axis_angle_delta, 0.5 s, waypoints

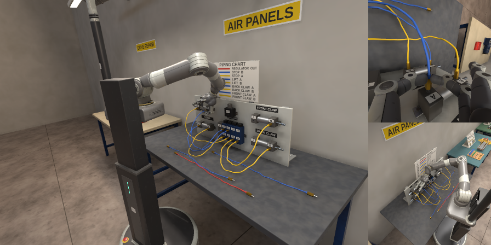R 556 -103 274, 10 57 -82, 20 79 57, 5, tips 0 -16 158, 30 101 174, 0 12 160, -30 99 175. Base. Camera -700 -995 701, 71 63 -31, 64 -77 -10

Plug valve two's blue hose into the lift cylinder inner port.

position: 0.7 -0.3 0.0; rotation: -0.46 -0.85 -0.26 0.3; gripper: 0.0; thumb: 0.0 1.7 -1.1; index: 0.0 0.0 0.0; middle: 0.0 -2.8 -2.2; ring: 0.0 0.0 0.0
base: 0.0 0.0 0.0
